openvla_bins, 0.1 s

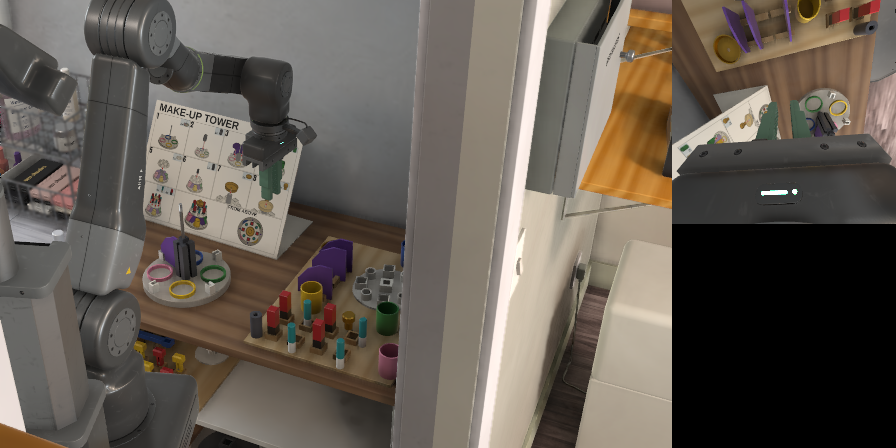R -122 -64 1793, -2 84 54, -52 46 -72, 16. Base. Camera 1126, 1 -84 -55

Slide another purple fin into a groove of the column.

145 136 132 128 124 124 37 128 128 128
